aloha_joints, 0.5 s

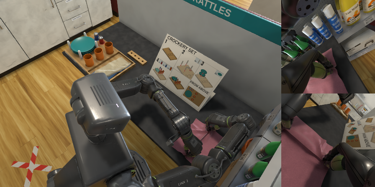R joints 76 9 -60 32 96 -94 -90, 581 -85 823, -1 -1 -100, -37 93 -1, 0, tips 15 40 125, 25 51 126, 6 53 126, -10 43 56, -22 42 51. L joints 71 8 -82 100 58 -63 23, 396 -149 823, 0 -1 -100, -38 93 -1, 0, tips 14 -36 126, 24 -49 125, 5 -49 126, -10 -43 56, -22 -42 51. Torso joints 325. Base. Camera 55 -279 1753, 25 51 -82, 90 -44 0
[1.246, 0.147, -1.433, 1.737, 1.019, -1.094, 0.405, 0.00, 0.014, -0.036, 0.126, 0.024, -0.049, 0.125, 0.005, -0.049, 0.126, -0.010, -0.043, 0.056, -0.022, -0.042, 0.051, 1.334, 0.159, -1.054, 0.559, 1.681, -1.641, -1.578, 0.00, 0.015, 0.040, 0.125, 0.025, 0.051, 0.126, 0.006, 0.053, 0.126, -0.010, 0.043, 0.056, -0.022, 0.042, 0.051, 0.325, 0.000, 0.000, 0.000]

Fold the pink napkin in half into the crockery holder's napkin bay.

[1.270, 0.142, -1.413, 1.743, 1.045, -1.117, 0.408, 0.00, 0.017, -0.055, 0.119, 0.022, -0.040, 0.121, 0.005, -0.040, 0.121, -0.010, -0.044, 0.056, -0.021, -0.041, 0.051, 1.354, 0.159, -1.045, 0.563, 1.682, -1.660, -1.562, 0.00, 0.016, 0.056, 0.120, 0.022, 0.042, 0.123, 0.006, 0.046, 0.122, -0.010, 0.043, 0.056, -0.022, 0.042, 0.051, 0.325, 0.000, 0.000, 0.000]
